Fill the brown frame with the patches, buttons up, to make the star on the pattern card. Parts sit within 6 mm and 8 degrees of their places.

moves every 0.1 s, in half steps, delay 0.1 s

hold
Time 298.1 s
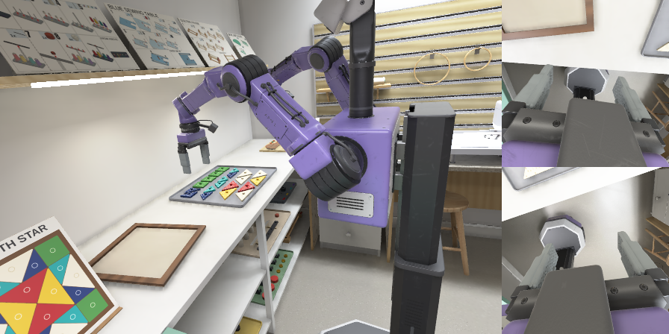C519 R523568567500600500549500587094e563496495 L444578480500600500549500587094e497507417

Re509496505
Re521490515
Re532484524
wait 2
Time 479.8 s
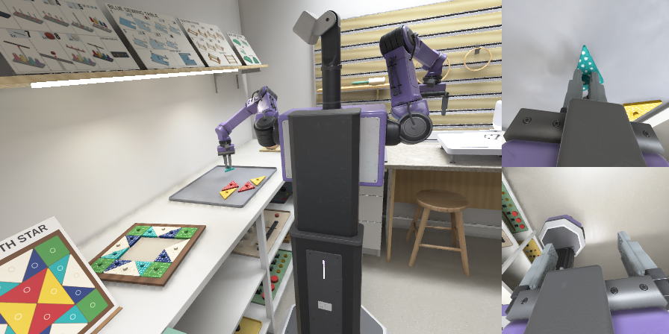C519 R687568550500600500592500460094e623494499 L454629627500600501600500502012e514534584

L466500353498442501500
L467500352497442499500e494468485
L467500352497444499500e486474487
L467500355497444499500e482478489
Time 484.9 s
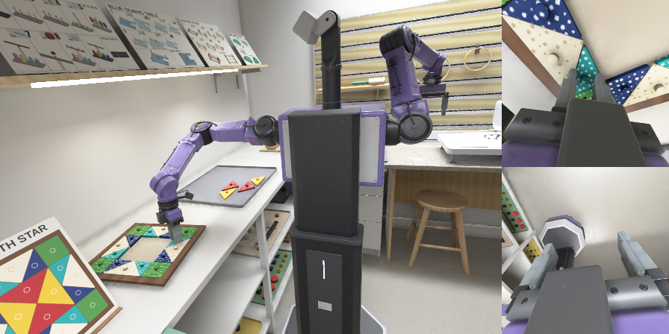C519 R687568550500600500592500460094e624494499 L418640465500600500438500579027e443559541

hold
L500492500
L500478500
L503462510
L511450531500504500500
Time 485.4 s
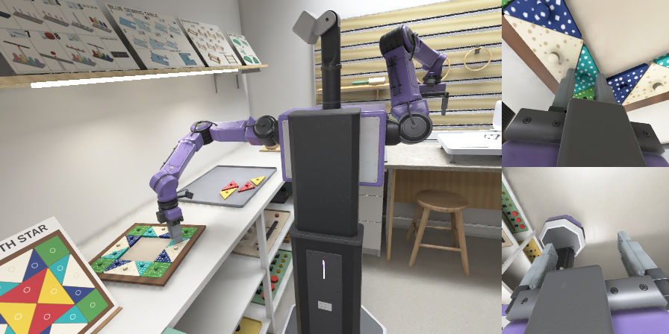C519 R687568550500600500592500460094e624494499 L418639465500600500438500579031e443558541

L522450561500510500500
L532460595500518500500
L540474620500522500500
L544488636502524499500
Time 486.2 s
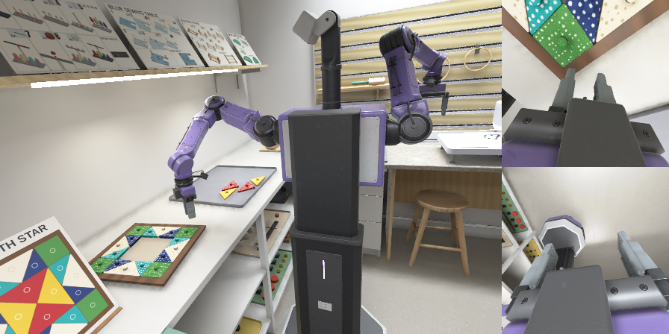C519 R687568550500600500592500460094e623494499 L427631495499600500453500588031e457536559

L549500645499526498500
L551500644501526497500e613452555
L550500642502526499500e616458548
L548500643502524499500e616466541
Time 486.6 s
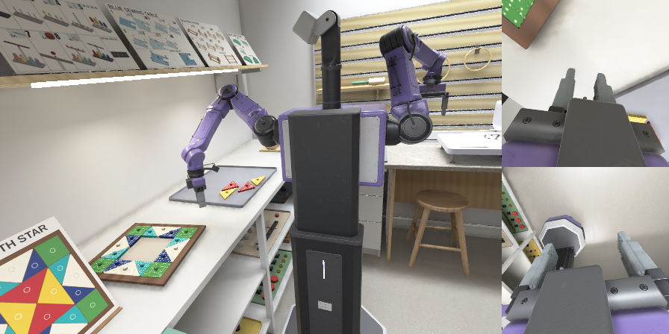C519 R687568550500600500592500460094e623494499 L435631517500600500465500594031e474526569

L548500643502524499500
L548500643502524499500
L548500643500526500500e610478517
L548500643500526500500e608484514
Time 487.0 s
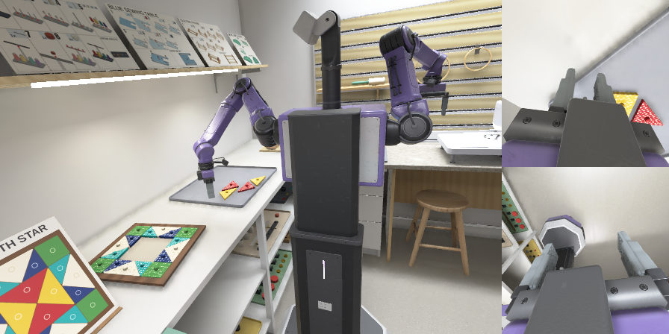C519 R687568550500600500592500460094e623494499 L442631539500600500478500597031e491521575

L548500643500526500500e601492511
L549500645502524499500e594496506
L549500645502524499500e584500502
L548500643502526499500e575506502
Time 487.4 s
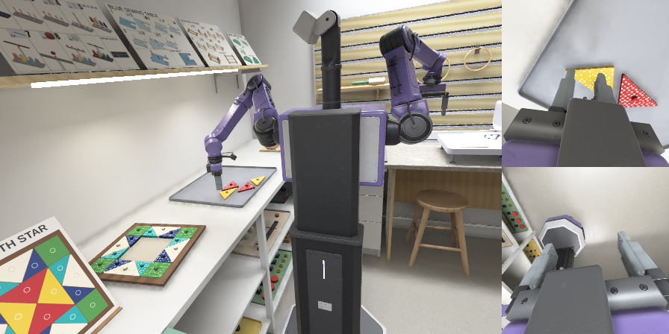C519 R687568550500600500592500460094e623494499 L449631560499600499491500600031e507519577

L545502638502524499500e564510502
L543504625502522499500e550514503
L535508604502518499500
L527510579502514499500
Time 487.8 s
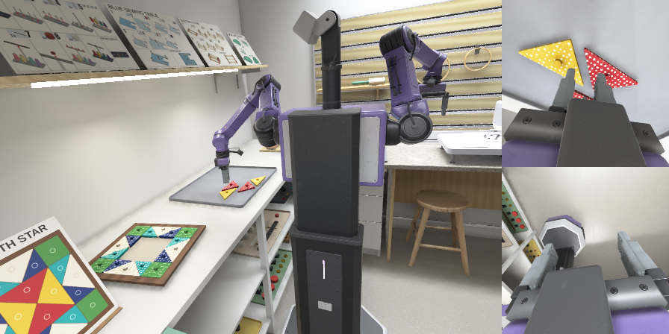C519 R687568550500600500592500460094e623494499 L456631580500600500503500600031e518521577

L517512553
L510510529500506500500
L504506514
L501504506
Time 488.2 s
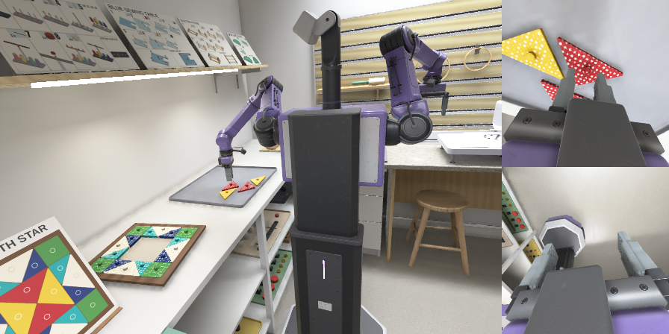C519 R687568550500600500592500460094e623494499 L459633589500600500508500600031e521523578

hold
hold
hold
L500516500
L500530500
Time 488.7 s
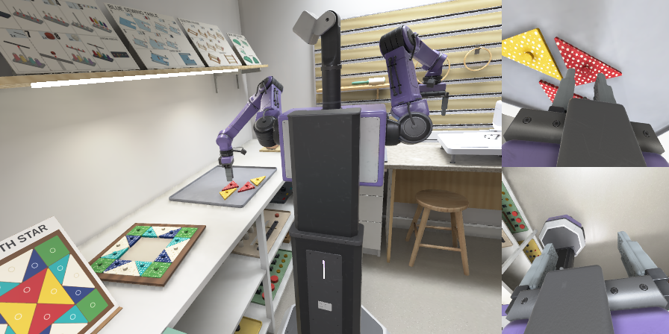C519 R687568550500600500592500460094e624494499 L459633589500600500509500600031e521523578

L500540500
L500540500e486524515
L500532500e491520512
L500520500e493516508
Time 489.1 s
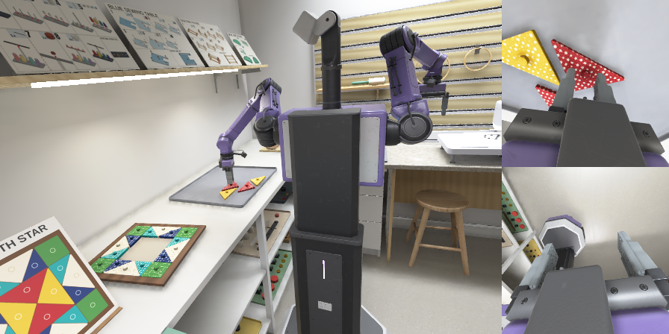C519 R687568550500600500592500460094e624494499 L459637589500600500508500600031e519525580

L500510500
hold
L500502500
L500502500500500500468
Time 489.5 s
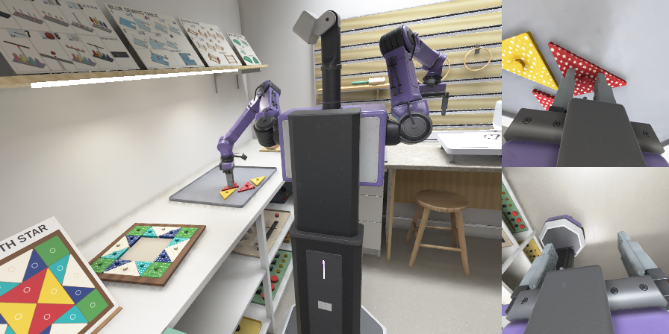C519 R687568550500600500592500460094e624494499 L459641589500600500509500600031e518527581

hold
L500500500
hold
L500496500
L500484500
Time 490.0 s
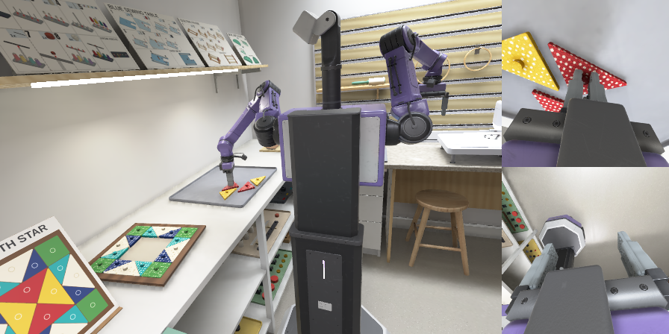C519 R687568550500600500592500460094e624494499 L459641589500600500509500600012e518527581

L499468498
L493450488
L484436472
L464440442500498500500e489466481
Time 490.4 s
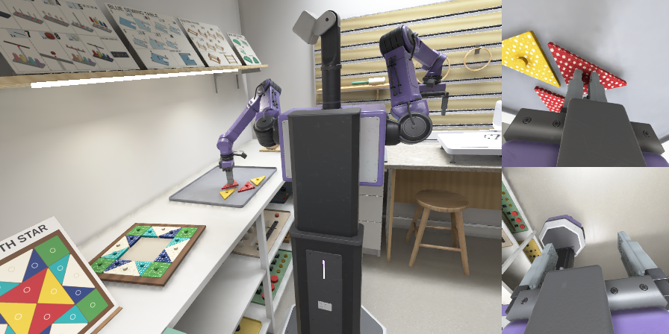C519 R687568550500600500592500460094e624494499 L459638589500600500509500600012e519525580

L448454410499496498500e467474487
L432474387499494498500e443484494
L426488377500494500500e425492498
L423496371500494500500e413498497
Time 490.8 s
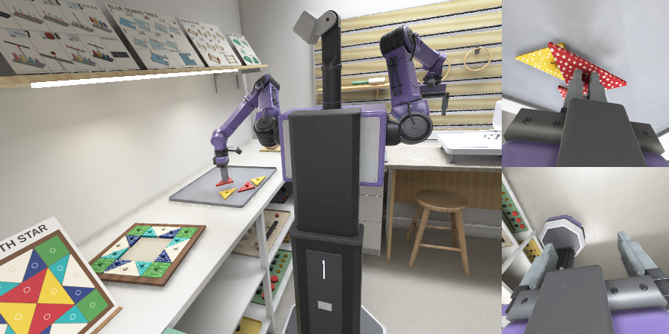C519 R687568550500600500592500460094e624494499 L452630579500600500507500600012e516520577

L421498368e406504497
L421500368498496501500e399510494
L423500367498494501500e396514489
L423500367e393518483
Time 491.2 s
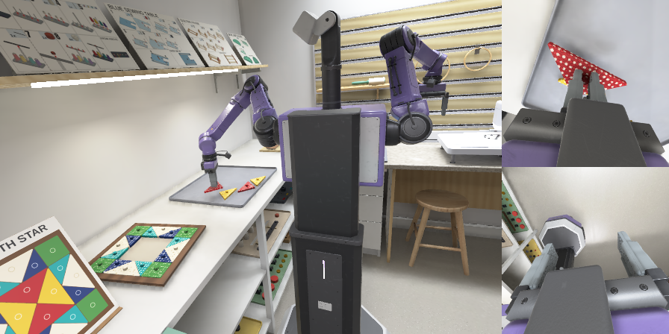C519 R687568550500600500592500460094e624494499 L440629559500600501505499600012e502520577

L421500368498494501500e392524477
L421500368e391528471
L421500368498494501500e389534465
L421500368e391538459
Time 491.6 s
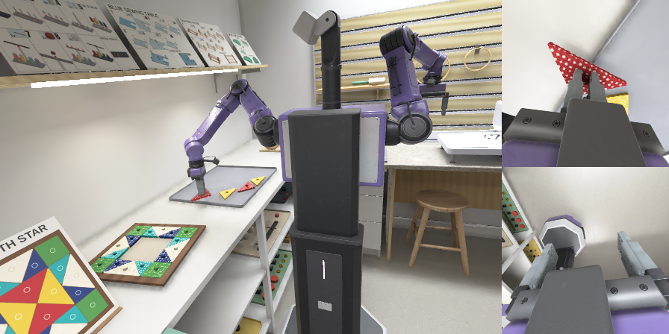C519 R687568550500600500592500460094e624494499 L428629540501600500502500600012e485523574

L421500368498494501500e394542453
L421500368e397548446
L421500368501494502500e400552440
L421500368
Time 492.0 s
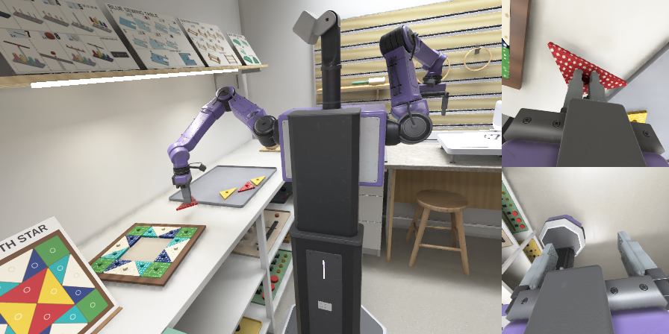C519 R687568550500600500592500460094e624494499 L418629522501600500499500600012e469529567

L423500367500496500500
L424500369498496501500
L422500370498494501500
L422500370
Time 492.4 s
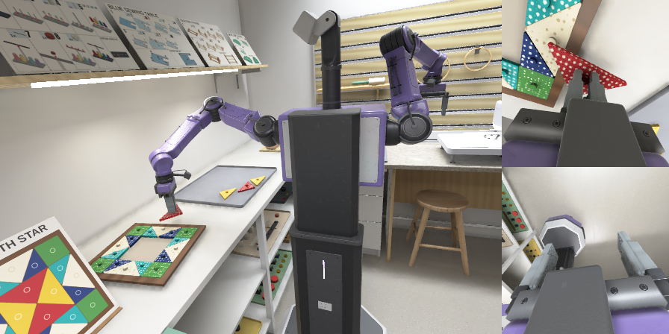C519 R687568550500600500592500460094e624494499 L404629500501600501497499600012e454538556

L420500371499494503500
L420502371
L421504372499496503500e454626385
L429510382e467606376
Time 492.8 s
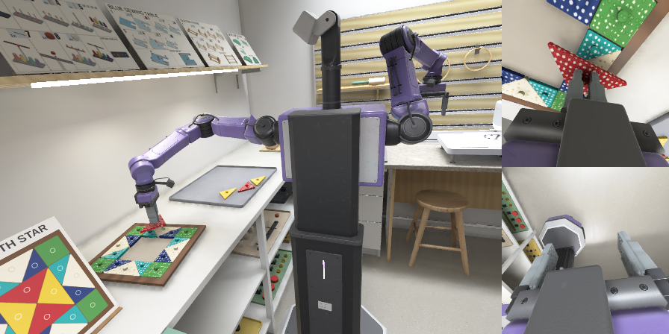C519 R687568550500600500592500460094e624494499 L392629480501600500493500600012e444554543

L437514396501496502500
L455520422
L472524452
L486524476
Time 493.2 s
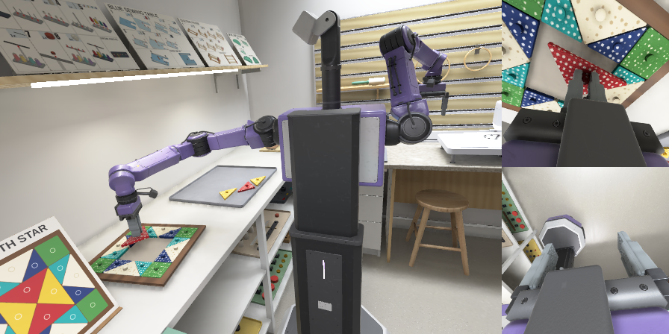C519 R687568550500600500592500460094e624494499 L382631464501600500492500600012e439569525

L493518492
hold
hold
hold
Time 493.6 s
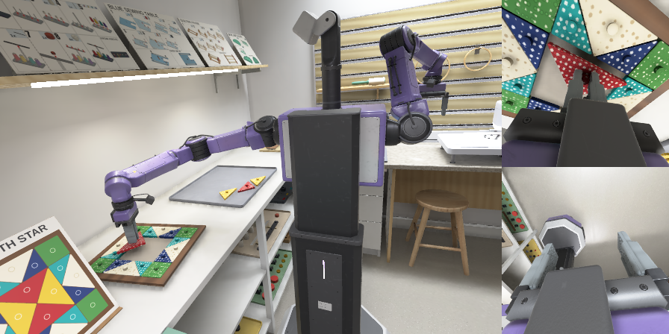C519 R687568550500600500592500460094e624494499 L381635461500600500492500600012e439571520

hold
hold
L501510502
L501520502
L501528502
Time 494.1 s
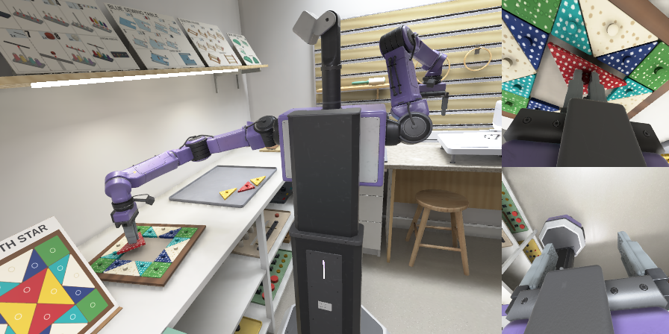C519 R687568550500600500592500460094e623494499 L381635461500600500491500600012e439571520

L500528500
L497524502
L494518501
L496512500498498501500
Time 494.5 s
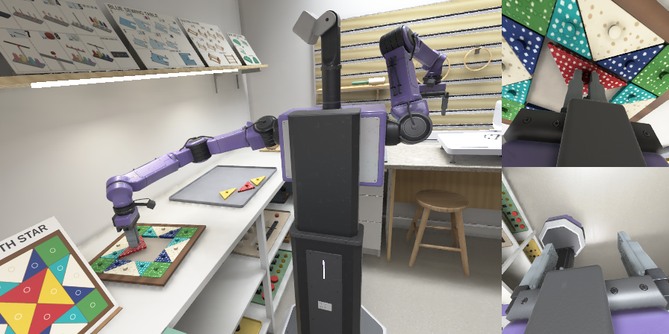C519 R687568550500600500592500460094e623494499 L381639462500600501492499600012e439572520

hold
hold
L498500501500500500500
hold
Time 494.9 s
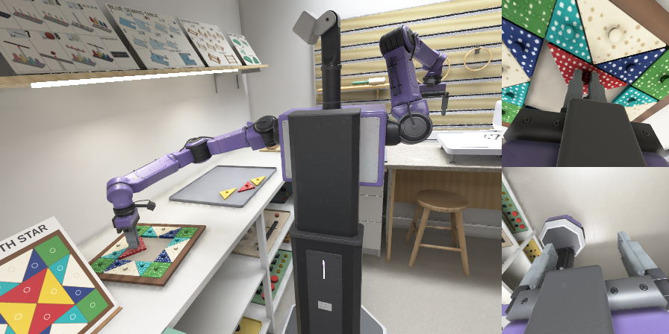C519 R687568550500600500592500460094e624494499 L380640462500600500491500600012e440572520

hold
L500500500
L500500500500500500520
hold
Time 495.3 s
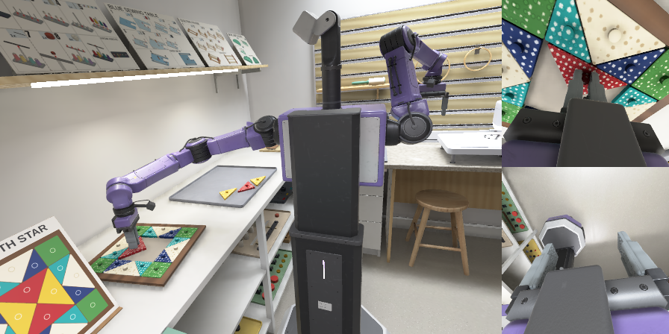C519 R687568550500600500592500460094e624494499 L380640462500600500491500600012e440572519

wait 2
L500498500
L500484500
L504470502
L515454517500506500500
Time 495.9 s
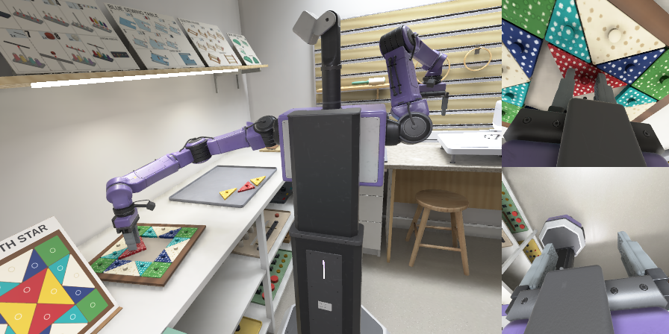C519 R687568550500600500592500460094e624494499 L380640462500600500491500600032e440572519

L530448536500512500500
L553454567500522500500
L573468590500530500500
L590482607499536498500
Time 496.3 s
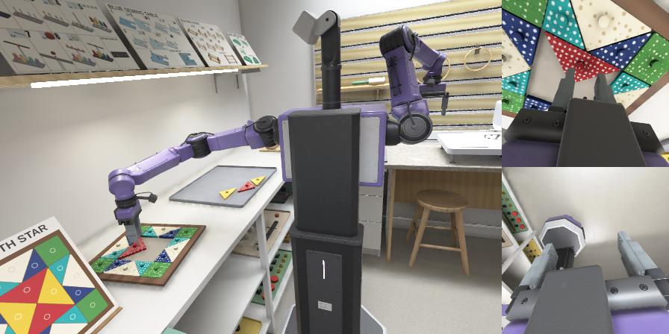C519 R687568550500600500592500460094e623494499 L383633465499600500496500600032e440568527

L600492616501538497500
L603496618501538497500e556392613
L604500620501540497500e567396602
L604500620500540496500e574406596
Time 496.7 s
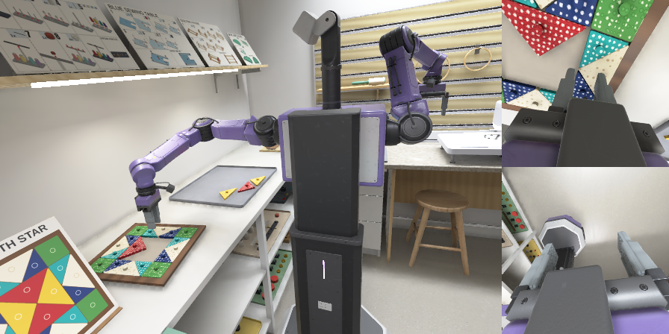C519 R687568550500600500592500460094e623494499 L396631482499600500514500599032e445554547

L603500618500540496500
L602500619498540497500
L602500619499540498500
L602500619499540498500
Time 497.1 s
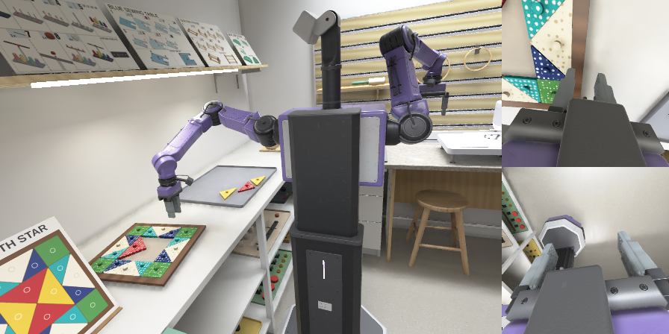C519 R687568550500600500592500460094e623494499 L411631499499600500534500594032e457540561

L602500619501540497500
L602500619501540497500
L601500617501540497500e623456553
L601500617499538498500e631460546
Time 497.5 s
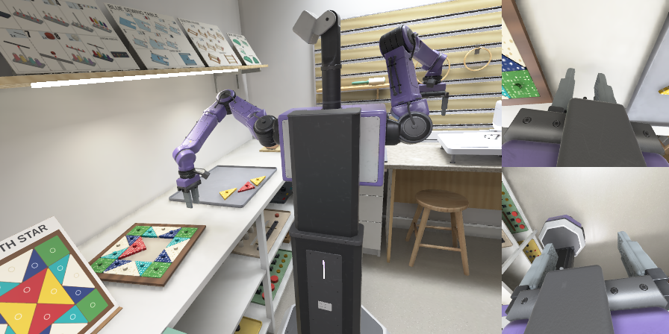C519 R687568550500600500592500460094e623493499 L426631518500600500552500585032e473531571

L601500617499538498500e638464538
L601500617500538500500e641464527
L601500617500540500500e643468514
L601500617502540499500e641470504
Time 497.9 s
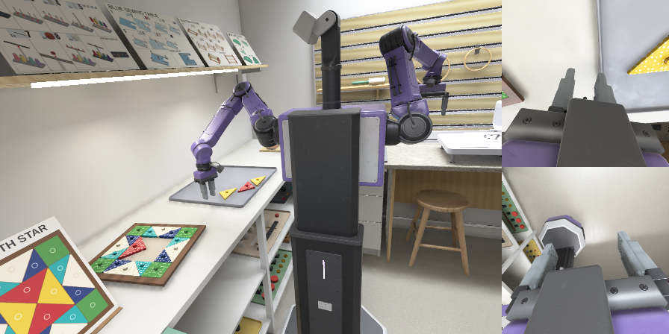C519 R687568550500600500592500460094e623494499 L441631535500600500568501573032e493525578

L599500618502540499500e639474493
L599500618501538497500e633476483
L599500618501538497500e628480474
L599500618499538498500e623486468
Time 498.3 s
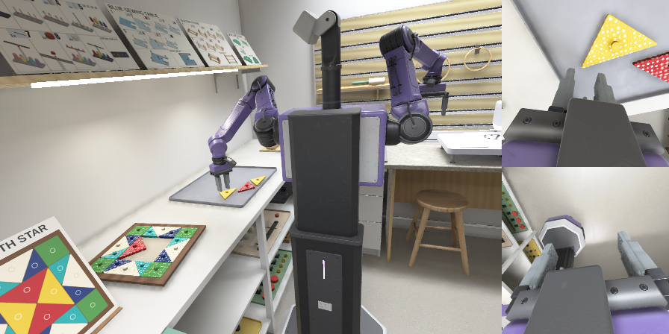C519 R687568550500600500592500460094e623494499 L456631553499600500582501558032e514521578

L599500618502540499500e615490463
L600498620502540499500e605496462
L600500620502540499500e593500462
L600500620502538499500
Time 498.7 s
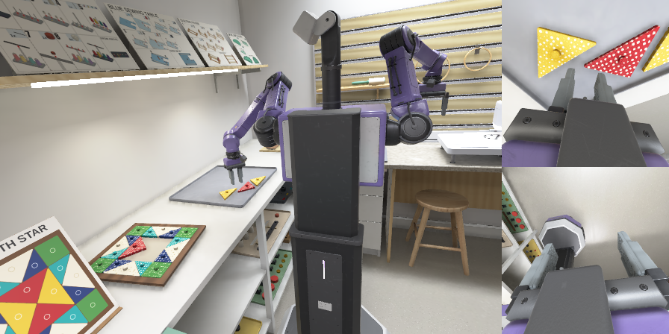C519 R687568550500600500592500460094e623494499 L471631571500600500592501540032e533519573

L599502618502538499500e553492464
L592504611502536499500e532488472
L581506599502532499500e510484481
L563508577502524499500e501490490
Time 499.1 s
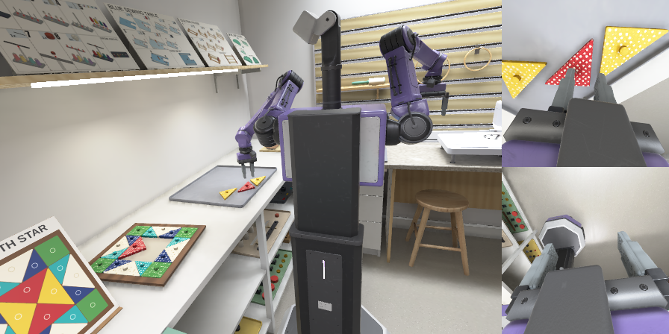C519 R687568550500600500592500460094e623494499 L484631586499600500597501523032e543519567

L545510557502518499500
L527510535
L516508519
hold
